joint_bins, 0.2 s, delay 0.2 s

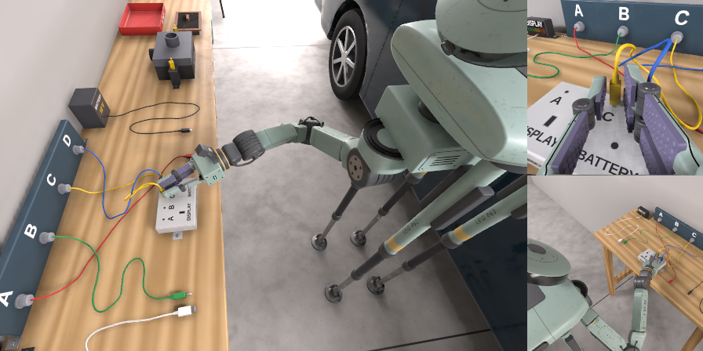R joints 85 60 -79 134 -136 43 27, 775 -26 945, 91 37 -17, 38 -93 0, 18. Torso joints 584. Base. Camera 602 373 1532, -12 -57 -81, -99 14 4

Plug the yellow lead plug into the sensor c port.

128 127 128 128 126 129 129 0 128 128 128 128
